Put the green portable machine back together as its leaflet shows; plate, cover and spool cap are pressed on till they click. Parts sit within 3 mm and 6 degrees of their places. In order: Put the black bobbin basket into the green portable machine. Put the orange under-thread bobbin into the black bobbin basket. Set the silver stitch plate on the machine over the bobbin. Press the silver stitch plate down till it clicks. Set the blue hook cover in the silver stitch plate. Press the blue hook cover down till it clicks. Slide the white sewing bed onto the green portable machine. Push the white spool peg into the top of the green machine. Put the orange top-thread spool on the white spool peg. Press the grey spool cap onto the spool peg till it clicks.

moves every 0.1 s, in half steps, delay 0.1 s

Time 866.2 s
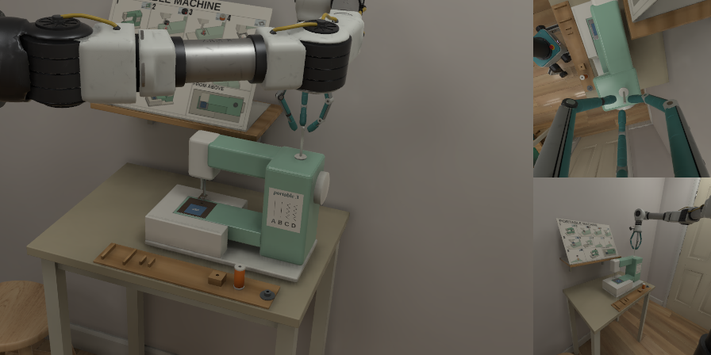C528 R529652604501600501589499545025t500481699i516510699m483510699e523584514

R464488407500498500500t500496500i503502500m497502500
R456516403500494500500t500492500i507504500m493504500
R449546412501490502500
R444576428499484503500
R441596438499480503500
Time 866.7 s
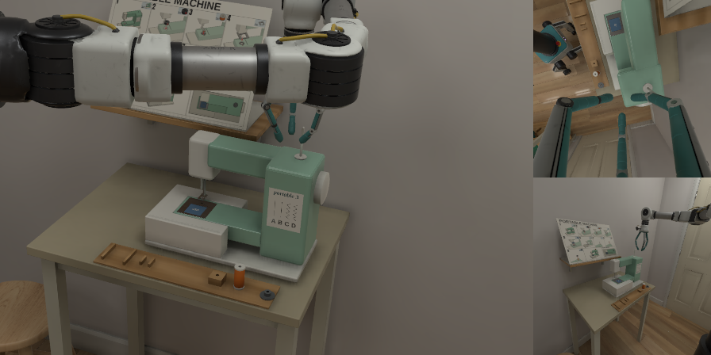C528 R521654587501600501588498548040t500473699i523513699m477513699e526583499

R440606442498478501500
R441610444498478501500
R443614445499476503500
R446616449499476503500
R450620454501476502500
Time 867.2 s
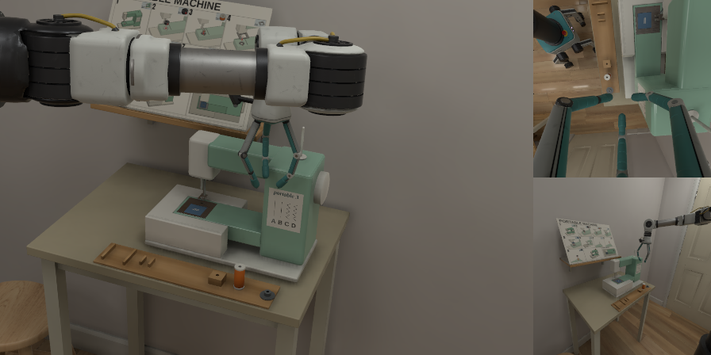C528 R510676576501600500579499561041t500473699i523514699m477514699e526583491

R454622459501476502500
R458626464501476502500
R463626466501476502500
R469620472501478502500
R475608477500482500500
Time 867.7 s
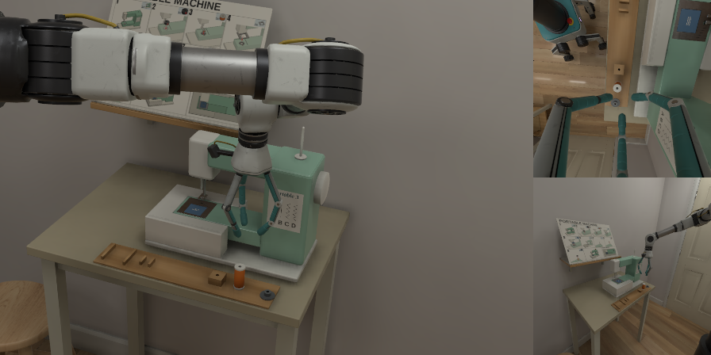C528 R501702569500600500567500574041t500473699i523514699m477514699e526585494

R483584482500488500500
R490558491
R494532494
R497514497
hold
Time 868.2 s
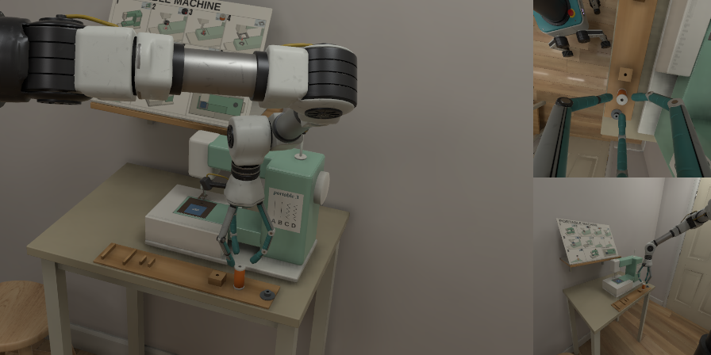C528 R499717566500600500562501578041t500473699i523514699m477514699e525589501

hold
hold
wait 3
R497508499502498499500
R499522498
R499542498
